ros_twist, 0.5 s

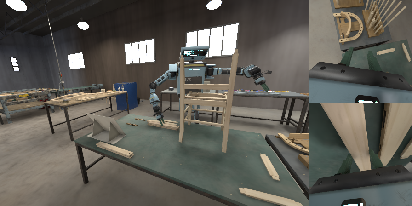R 314 -378 628, 13 37 -92, -94 34 0, 51. L 545 582 1073, 41 41 -82, 71 -70 0, 43. Base. Camera 1718 -299 1248, -96 -12 -24, -12 99 -4

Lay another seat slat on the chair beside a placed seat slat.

right_twist: {linear: {x: -0.009, y: -0.003, z: 0.139}, angular: {x: 0.00, y: 0.00, z: 0.00}}
right_gripper: {position: 0.041}
left_twist: {linear: {x: 0.000, y: 0.000, z: 0.000}, angular: {x: 0.00, y: 0.00, z: 0.00}}
left_gripper: {position: 0.043}
cmd_vel: {linear: {x: 0.000, y: 0.000}, angular: {z: 0.000}}
